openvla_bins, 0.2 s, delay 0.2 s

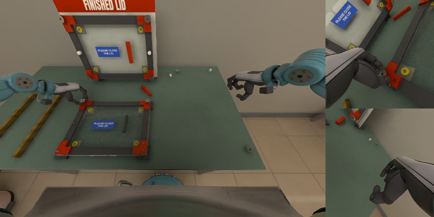R 317 -67 485, 0 58 82, -31 -78 55, 19, tips 17 24 106, 17 71 108, 6 44 74. L -432 -45 581, 0 57 82, -47 73 -51, 17, tips 21 -29 124, 23 -62 126, 6 -60 124. Base. Head 0 55. Camera 500, 0 -57 -82

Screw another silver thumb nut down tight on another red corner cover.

128 128 128 128 128 128 50 128 128 128 128 128 128 128 128 128 128 128 128 128 128 128 62 128 130 128 129 127 128 128 126 128 128 128 128 128 128
